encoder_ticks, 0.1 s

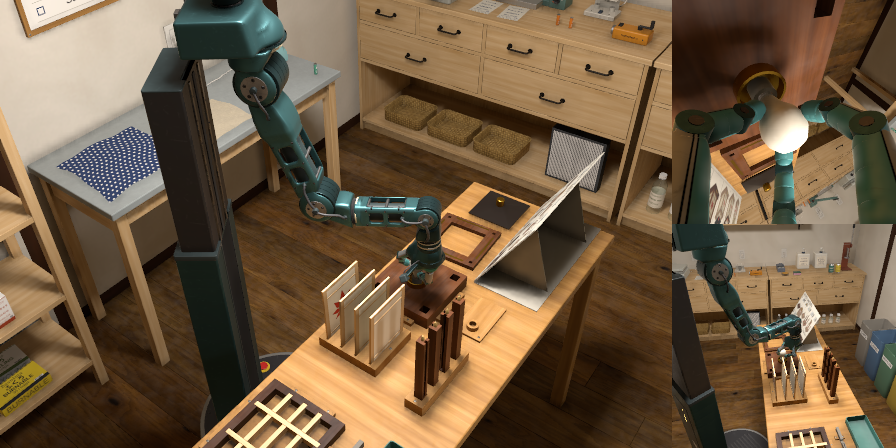R joints 9 13 81 -4 -90 -120, 435 7 106, -17 53 -83, -31 77 56, 39, tips 0 -28 152, 23 13 152, -25 14 153. Torso joints 841. Base. Camera 342 -1400 1407, -6 77 -63, 100 4 -5
2154,2198,2974,1999,1029,684,39,0,-28,152,23,13,152,-25,14,153,841,0,0,2048

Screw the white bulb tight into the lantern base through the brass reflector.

2162,2133,3063,1980,973,984,24,0,-18,149,12,7,147,-11,6,147,841,0,0,2048
